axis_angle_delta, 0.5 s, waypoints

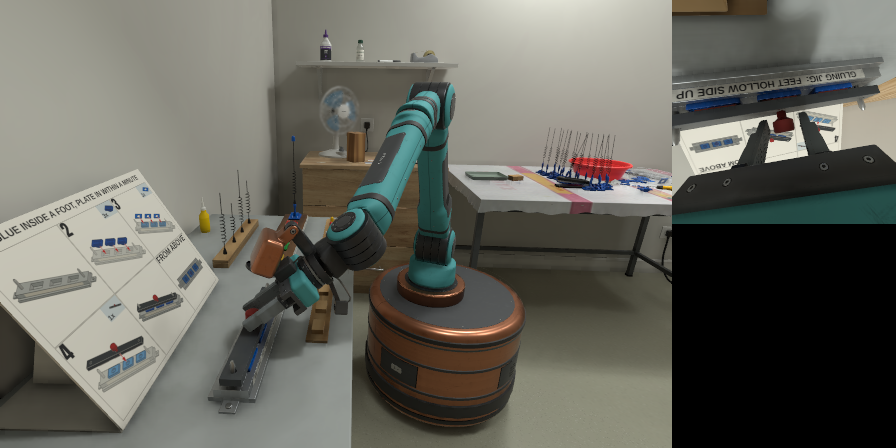R 585 779 61, 81 18 -56, -22 98 1, 41. Base. Camera 445 1354 434, -1 -94 -33, -100 0 1

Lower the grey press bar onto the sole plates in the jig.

position: -2.7 -1.5 6.8
base: 0.0 0.0 0.0
